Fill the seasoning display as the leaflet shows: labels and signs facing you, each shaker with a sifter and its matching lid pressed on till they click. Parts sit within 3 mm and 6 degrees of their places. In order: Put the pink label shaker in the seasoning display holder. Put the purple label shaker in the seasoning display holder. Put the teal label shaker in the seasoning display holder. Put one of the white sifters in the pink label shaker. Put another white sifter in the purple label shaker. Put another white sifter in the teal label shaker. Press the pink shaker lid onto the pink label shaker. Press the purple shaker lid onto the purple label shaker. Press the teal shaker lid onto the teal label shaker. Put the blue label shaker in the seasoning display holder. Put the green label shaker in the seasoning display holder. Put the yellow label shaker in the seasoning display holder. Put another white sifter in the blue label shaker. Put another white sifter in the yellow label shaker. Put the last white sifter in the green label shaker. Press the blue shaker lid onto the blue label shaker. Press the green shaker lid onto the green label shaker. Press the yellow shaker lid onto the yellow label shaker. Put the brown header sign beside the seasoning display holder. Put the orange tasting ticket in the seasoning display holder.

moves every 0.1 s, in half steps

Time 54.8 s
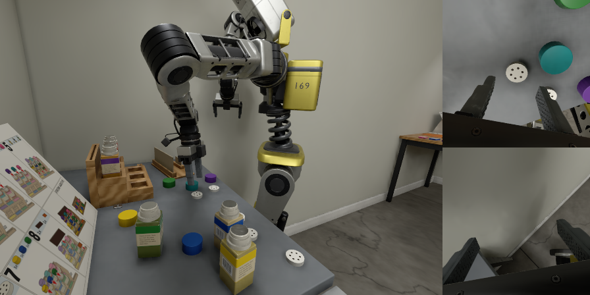C515 R512531509508576564599500487110e516426507 L482578410513599495531500595059e476490348

hold
hold
hold
L502524498502502502500
L506548496
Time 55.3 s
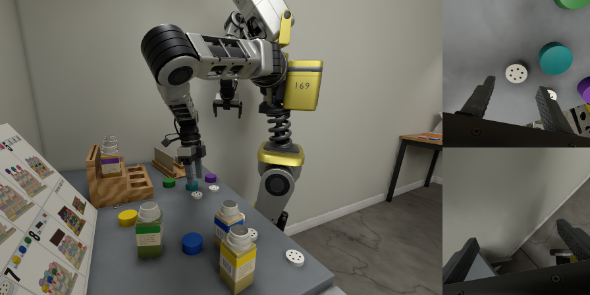C515 R512531509508576564599500487110e516426507 L482579409513599496532500595059e476490348

L508556496
L506548498
L506536500
L504524500
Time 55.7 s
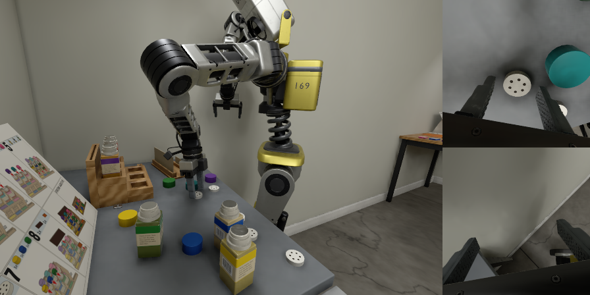C515 R512531509508576564599500488110e516426507 L484590409513599496532500595059e475495351

L502512500
Le494494504
hold
L498498500500500500460
